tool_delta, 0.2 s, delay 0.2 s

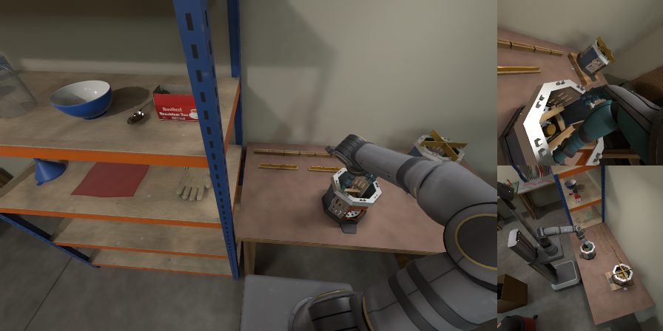R 356 527 405, 2 100 -4, 95 -1 32, 81, tips 13 -12 103, 19 92 103, 5 91 105. Base. Camera 668, 0 73 68, 100 0 0

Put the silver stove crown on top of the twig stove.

R500500509t500491496i501504498m499504499 B500500500
